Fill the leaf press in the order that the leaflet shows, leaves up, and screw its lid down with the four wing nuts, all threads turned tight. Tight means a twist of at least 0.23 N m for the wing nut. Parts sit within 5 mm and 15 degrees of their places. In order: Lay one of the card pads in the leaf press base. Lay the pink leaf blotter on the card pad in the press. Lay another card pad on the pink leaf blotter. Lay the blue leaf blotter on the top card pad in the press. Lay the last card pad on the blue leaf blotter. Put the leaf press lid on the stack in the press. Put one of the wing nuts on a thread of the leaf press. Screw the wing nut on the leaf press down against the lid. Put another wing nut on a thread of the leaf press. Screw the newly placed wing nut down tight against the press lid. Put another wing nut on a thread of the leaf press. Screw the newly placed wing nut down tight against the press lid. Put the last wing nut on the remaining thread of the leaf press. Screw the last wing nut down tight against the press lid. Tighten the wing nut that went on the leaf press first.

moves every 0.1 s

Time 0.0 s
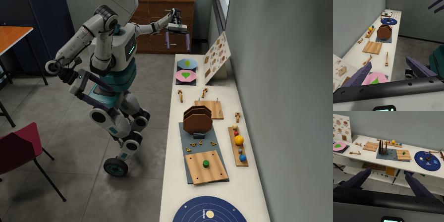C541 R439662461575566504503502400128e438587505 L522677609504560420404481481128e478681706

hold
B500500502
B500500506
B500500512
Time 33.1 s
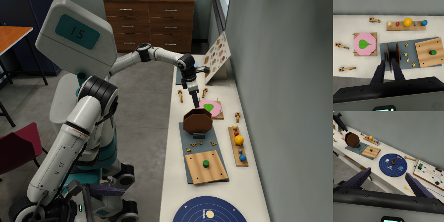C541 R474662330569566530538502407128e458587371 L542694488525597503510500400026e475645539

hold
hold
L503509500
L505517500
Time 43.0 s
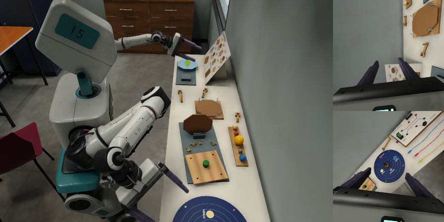C541 R505670338557582495430545445128e494626411 L551667574592539492461592497073e415657578

Re513520490
hold
hold
hold
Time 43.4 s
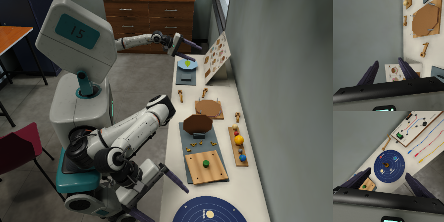C541 R505670338557582495430545445128e497631408 L551667574592539492461592497073e416657578

hold
B503500505
B512500518
L500501502 B524501536
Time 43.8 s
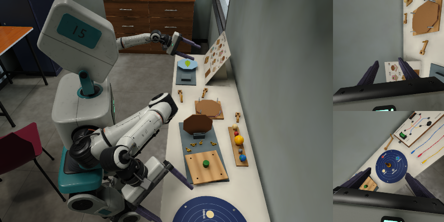C541 R511670342558582497432546442128e500631411 L549667580592538495461592495073e414657579

R503501502 B535502551
B540502558
L500501501 B540502558
B534501550
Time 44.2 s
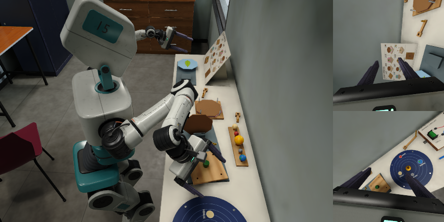C541 R544670367557582507443545432128e519631431 L539667607592539511463592489073e407657582

B524501536
B512501518
R498499498 L500498498
hold
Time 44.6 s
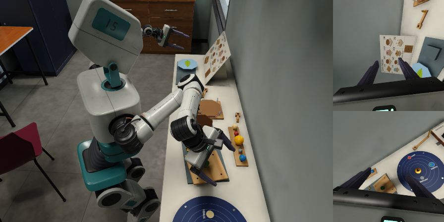C541 R551670374557582509446545429128e526631441 L536667614591539515463592487073e404657583

hold
R500500500
hold
hold
hold
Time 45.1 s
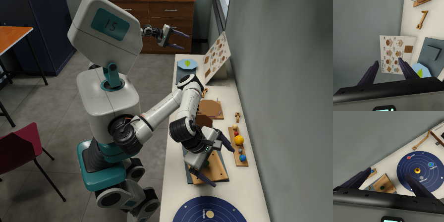C541 R551670374557582510446545429128e526631440 L536667614591539515463592487073e404657583

R500502500 L500502500
R500508500e500508500 L500508500e500508500
R500515500e500515500 L500515500e500516500
R500520500e500520500 L500521500e500519500
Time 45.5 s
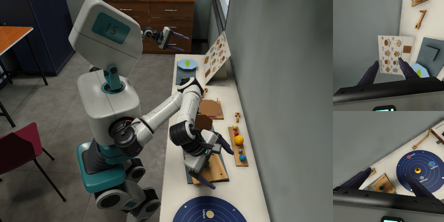C541 R551675374557582510446545429128e526634440 L536672614591539515463592487073e404660583

R500524500e501523500 L500525500e499521500
R500525500e501523500 L500524500e499522500
R500521500e500520500 L500521500e500520500
R500519500e500519500 L500519500e500519500
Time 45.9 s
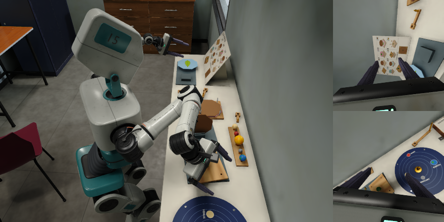C541 R551685374557582510446546429128e526644440 L536682614591539515463592487073e403669583

R500518500e500518500 L500518500e500519500
R500517500e500518500 L500518500e500518500
R500518500e499519500 L500518500e500518500
R500520500e499520500 L500519500e500520500
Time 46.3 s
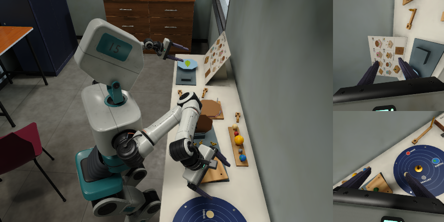C541 R551692374557582510446546429128e526652440 L536690614591539515463592487073e403678583

R501522500e500522500 L500522500e500522500
R500521500e500522500 L500522500e500522500
R500521500e500521500 L500521500e500522500
R500518500e500519500 L500518500e501520500
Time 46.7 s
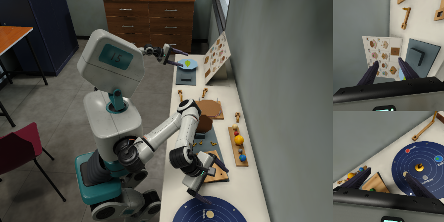C541 R551703374557582510446546429128e526662440 L536700614591539515463592487073e403687583

R500513500e499516500 L500513500e501518500
R500506500 L500506500
hold
hold
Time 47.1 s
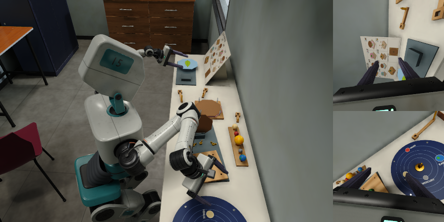C541 R551705374557582510446546429128e526666440 L536702614591539515463592487073e404692583

hold
hold
L497503509501499499500
L494506518501497499500
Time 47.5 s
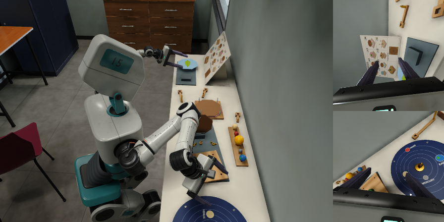C541 R551705374557582510446545429128e526666440 L535703617591538517464592487073e403692583

L491510529502495498500
L489513537503493497500
L487516541503493497500
L486518542502493497500
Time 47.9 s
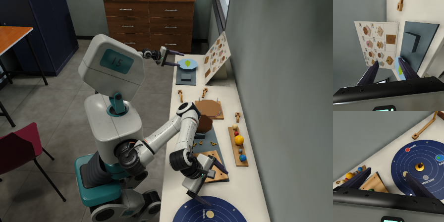C541 R551705374557582510446545429128e526666440 L531708631591534526468594487073e401694583

L487521541502493497500
L487523540503493497500
L488524538503493498500
L488523536503493498500
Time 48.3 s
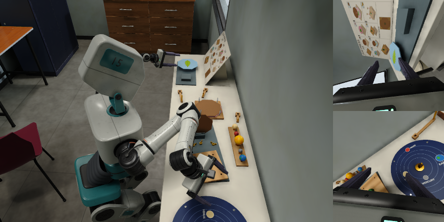C541 R551705374557582510446546429128e526666440 L525718648589529536474596488073e402696583

L491519529502495498500
L493515521501496498500
L496508511501498499500
L499503504
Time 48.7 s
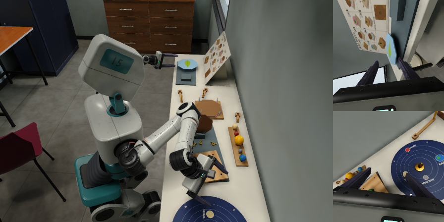C541 R551705374557582510446546429128e526666440 L522724658587526542477597489073e404700583

hold
hold
hold
L507502502
L514504506500499500500
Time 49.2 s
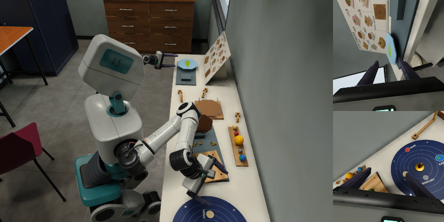C541 R551705374557582510446546429128e526666440 L523725658587526542477597489073e406701583

L517505507
L516505508
L516505508
L514505507
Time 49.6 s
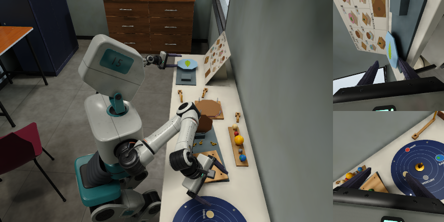C541 R551705374557582510446545429128e526666440 L530727662587526542477597488073e415704584

L509503504
L503500502
hold
hold
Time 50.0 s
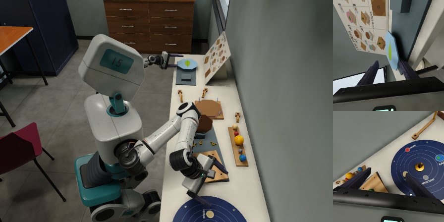C541 R551705374557582510446545429128e526666440 L533728663587526542477597488073e419705583

hold
L500500500500500500460
L500500500500500500460
L500500500500500500460
L500500500500500500460
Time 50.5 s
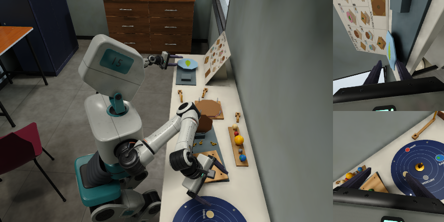C541 R551705374557582510446545429128e526666440 L533728663587526542477597488039e419705583

L500500500500500500461
hold
hold
hold
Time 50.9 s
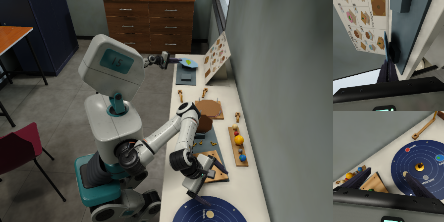C541 R551705374557582510446545429128e526666440 L533728663587526542477597488004e419705583

L500499500
L500491500
L500481500
L499474498
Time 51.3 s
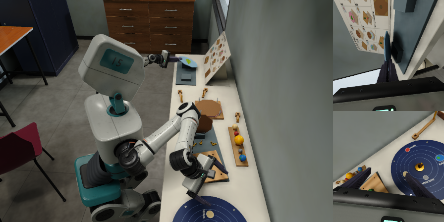C541 R551705374557582510446545429128e526666440 L533723663587526543477597488004e418703584

L498472493501500501500
L494472480e477476502
L490474467501500501500
L488477460501501502500
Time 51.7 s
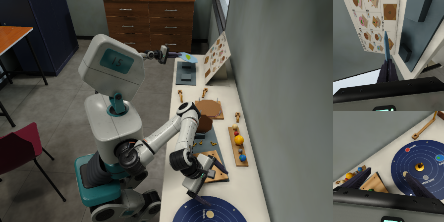C541 R551705374557582510446545429128e526666440 L530711655586526543476597490004e409694584

L490480457500501502500
L492481455500500502500
L493480453501500503500
L494481452502500503500
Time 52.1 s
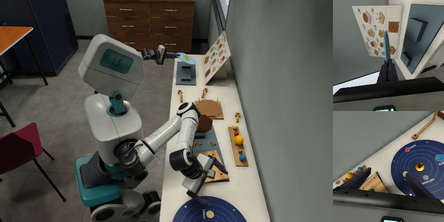C541 R551705374557582509446545429128e526666440 L526702635585528543472596492004e397691582

L496483451501500502500
L499486450501500502500
L501489448501500503500
L503492448501500503500
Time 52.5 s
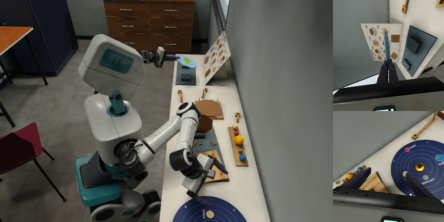C541 R551705374557582509446545429128e526666440 L525696613584530545469595494004e394691581

L506494449502501503500
Re500501500 L509496449502501503500e519492504
L510499448501500502500
L512501449501500502500
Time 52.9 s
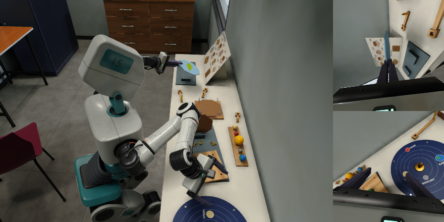C541 R551705374557582509446545429128e526666440 L528694590583532545466594496004e402688583

L514506450501500503500
L517507451502500503500
L518509451501501503500e549488498
L519512452501501502500e551485493
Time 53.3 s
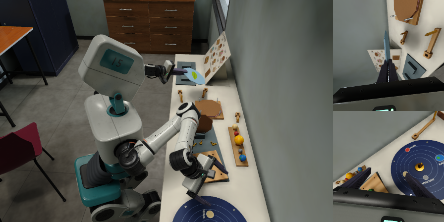C541 R551705374557582509446545429128e526666440 L534696571582534546462593498004e422684584

L520513454501500502500e554487489
L522515455501500502500e556492485
L523516456501501502500e554496481
L524518456501501502500e553497476
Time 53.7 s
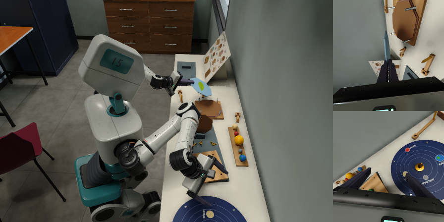C541 R551705374557582509446545429128e526666440 L544703548581536546459591500004e446680577

L524518458501500502500e551499472
L521516465501500502500e541503475
L515513473
L509507485
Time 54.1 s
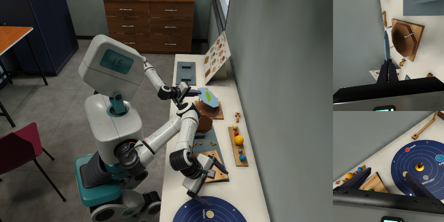C541 R551705374557582509446545429128e526666440 L553710532580538547456590501004e464680567

L504503494500501500500
hold
hold
L503505499500499500500
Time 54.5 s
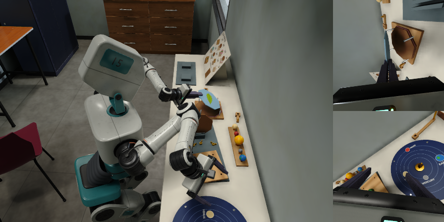C541 R551705374557582510446545429128e526666440 L554711531580538547456590502004e466681566

L505511498501499500500
L506514499501499500500
L505514500
L505513499
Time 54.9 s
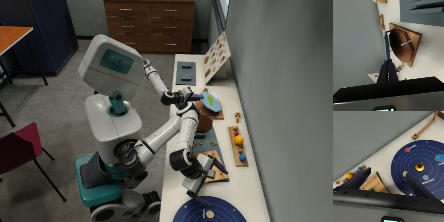C541 R551705374557582510446545429128e526666440 L557716530579537548456590502004e468683564

L504512499
L502508500
hold
hold
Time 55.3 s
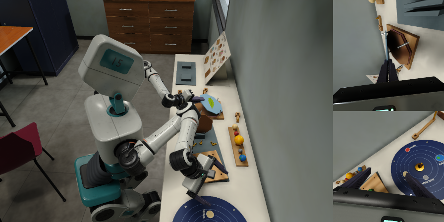C541 R551705374557582510446545429128e526666440 L558720530579537548456590502004e469685563

L500499500500500500540
L500499500500500500540
L500500500500500500540
L500500500500500500540
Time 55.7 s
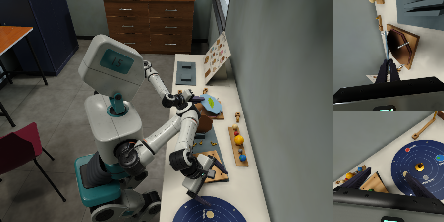C541 R551705374557582510446545429128e526666440 L558720530579537548456590502020e469685563

L500500500500500500540
L500500500500500500540
L500500500500500500540
L500500500500500500540
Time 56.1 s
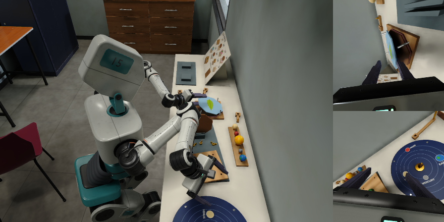C541 R551705374557582510446545429128e526666440 L558720530579537548456590502066e469685563

L500500500500500500539
hold
hold
hold
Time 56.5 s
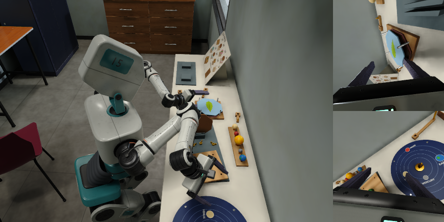C541 R551705374557582510446545429128e526666440 L558720530579537548456590502105e469685563

L499500500
L494500500
L488499501
L486493501e494488503
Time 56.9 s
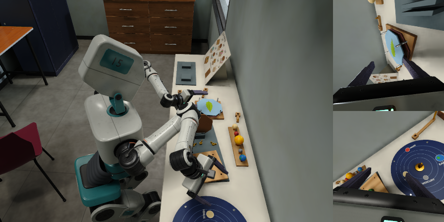C541 R551705374557582510446545429128e526666440 L555720530579537548456590502105e468685564

L487487500e494478501
L489482500e493480502
L491480501
L495486501
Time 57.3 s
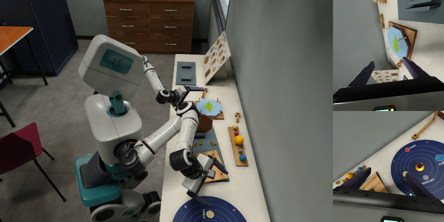C541 R551705374557582510446545429128e526666440 L550712530579537548456590502105e465677565

L498495500
L500499500
hold
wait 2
R500499500 L500499500
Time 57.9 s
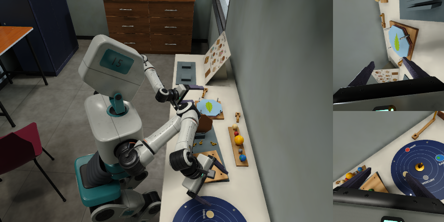C541 R551705374557582510446545429128e526666440 L550711531579537548456590502105e465677565

R500496500e500495500 L500496500e500495500
R500491500e500490500 L500491500e500490500
R500486500e500486500 L500486500e500486500
R500482500e500483500 L500483500e500483500
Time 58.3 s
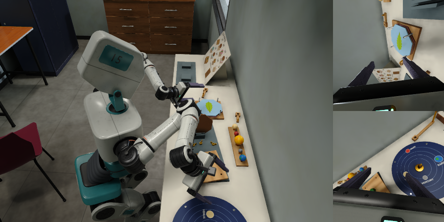C541 R551700374557582510446545429128e526662440 L550706531579537548456590502105e465673565

R500478500e500479500 L500478500e500480500
R500475500e499477499 L500475500e499477500
R500476500e499478499 L500476500e499478500
R500481500e500481500 L500481500e500481500
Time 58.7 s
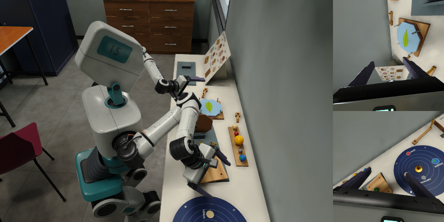C541 R551690374557582510446545429128e525653440 L550695530579537548456590502105e464663565

R500482500e501481500 L500482500e500481500
R500479500e500479500 L500480500e500479500
R500478500e500478500 L500478500e500479500
R500478500e500479500 L500479500e500479500
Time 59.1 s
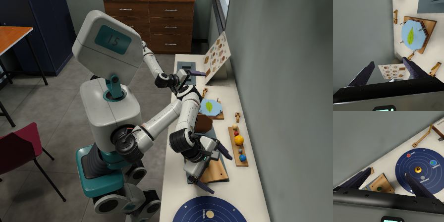C541 R551680374557582510446545429128e525643440 L550686530579537548456590502105e464654565

R500481500e500480500 L500481500e500480500
R500482500e500481500 L500481500e500481500
R500480500e500480500 L500480500e500480500
R500480500e500480500 L500480500e500480500
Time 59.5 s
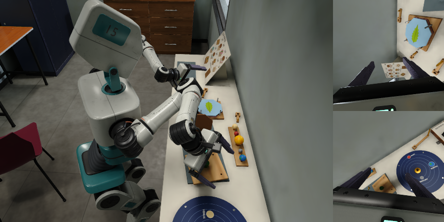C541 R551671374557582510446545429128e525635440 L550677530579537548456590502105e464645565

R500480500e500480500 L500480500e500480500
R500481500e500481500 L500481500e500481500
R500482500e500481500 L500482500e500481500
R500481500e500481500 L500481500e500481500
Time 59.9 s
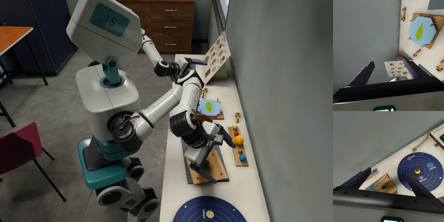C541 R551663374557582510446545429128e525626440 L550669531579537548456590502105e464636565

R500480500e500481500 L500480500e500481500
R500480500e500481500 L500481500e500481500
R500482500e500481500 L500482500e500481500
R500482500e500481500 L500481500e500481500
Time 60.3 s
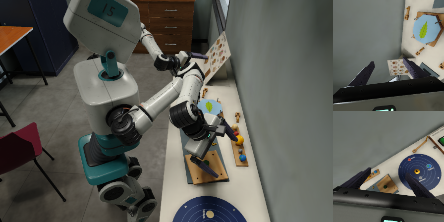C541 R551655374557582510446546429128e525617440 L550660531579537548456590502105e464628565

R500482500e500481500 L500482500e500481500
R500481500e500481500 L500481500e500481500
R500481500e500482500 L500482500e500482500
R500483500e501483500 L500484500e500483500
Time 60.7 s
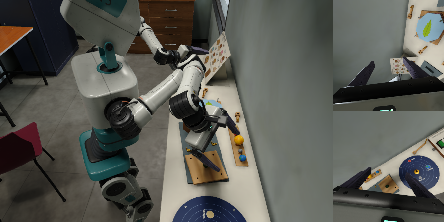C541 R551646374557582510446545429128e525609440 L550652531579537548456590502105e464620565

R500487500e501484500 L500487500e501484500
R500492500e501489501 L500491500e501489500
hold
hold
